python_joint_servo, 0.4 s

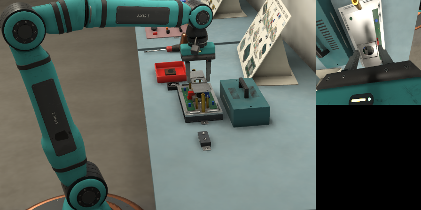R joints 4 -15 115 0 80 -73, 497 -33 104, 0 0 -100, -93 36 0, 55. Base. Camera -269 -1447 782, 36 83 -43, 91 -42 -5
arm.servo_j([0.076, -0.266, 2.004, -0.001, 1.404, -1.282])
arm.gripper.move(0.055)
base.move(0.000, 0.000, 0.000)

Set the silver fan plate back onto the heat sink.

arm.servo_j([0.075, -0.265, 2.021, -0.001, 1.383, -1.282])
arm.gripper.move(0.045)
